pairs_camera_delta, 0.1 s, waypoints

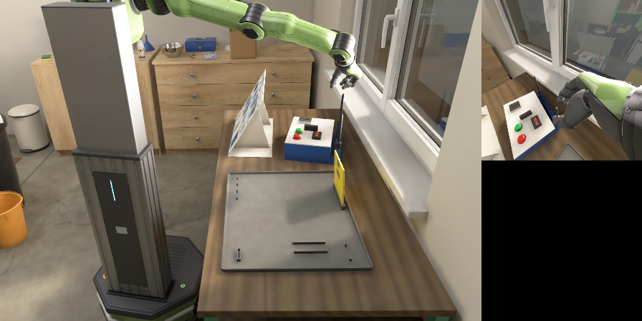R 354 -274 1409, -26 54 80, 91 -14 39, 30, tips 15 24 125, 24 69 126, 6 70 126, -10 40 66. Base. Camera 825, -2 -87 -49

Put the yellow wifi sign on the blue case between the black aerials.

position x=+0 y=-1 z=+0 rotation rx=-0.3 ry=+0.5 rz=+0.3 grip=-1 thumb thumb_x=+0 thumb_y=+1 thumb_z=-1 index index_x=+0 index_y=+1 index_z=-1 middle middle_x=+0 middle_y=+0 middle_z=-1 ring ring_x=+0 ring_y=+0 ring_z=+0 | base forward=+0 left=+0 turn_left=-9.2
